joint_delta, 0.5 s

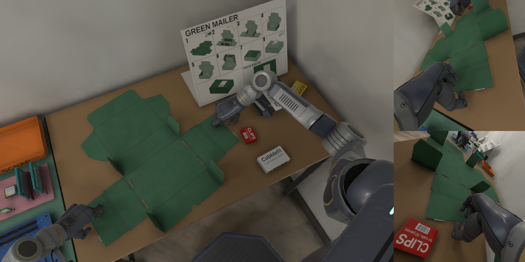R joints 63 55 -74 73 91 -77 -70, 502 -272 14, 3 8 -100, 34 94 9, 18, tips 17 24 106, 17 70 108, 6 44 75, -10 40 66, -21 39 60. L joints 64 57 -76 72 94 -76 -71, 501 282 13, 3 -8 -100, -35 93 -9, 18, tips 17 -24 106, 17 -70 108, 6 -43 75, -10 -40 66, -22 -40 59. Torso joints 538. Base. Camera 186 113 883, 37 -30 -88, -63 -77 -1

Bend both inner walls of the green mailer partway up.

R488478493495482519498501t500500500i500500499m500501500r499500500l500500500 L490478493499480521499501t500500500i500500500m500500500r500500500l500500500 B500500500
